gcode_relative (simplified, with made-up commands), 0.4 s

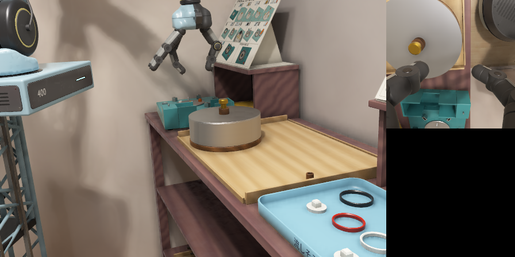R 466 308 258, 0 1 -100, -94 -34 -1, 59, tips 0 -42 175, 30 125 157, 0 40 178, -30 125 157. Camera 700 -925 402, -20 95 -26, 98 18 -7

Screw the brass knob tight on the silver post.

G91 G1 X-4.1 Y-2.1 Z1.0 A0.0 B0.0 C0.0 S59.7
